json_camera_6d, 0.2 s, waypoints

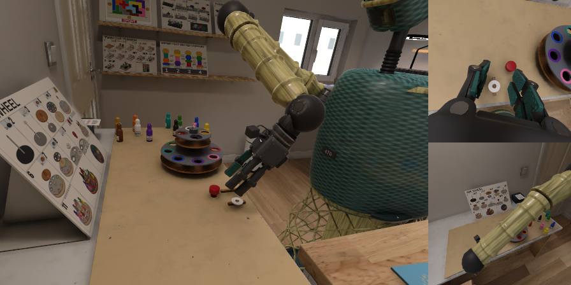R 57 95 619, -65 70 30, 1 -39 92, 49. Camera 1282, 9 -92 -38
{"arm": {"position": [0.057, 0.095, 0.619], "rotation": [-0.762, -0.599, -0.245, 0.008, -0.388, 0.922], "gripper": 0.049}}

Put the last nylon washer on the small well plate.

{"arm": {"position": [0.057, 0.108, 0.624], "rotation": [-0.762, -0.600, -0.246, 0.001, -0.381, 0.925], "gripper": 0.049}}
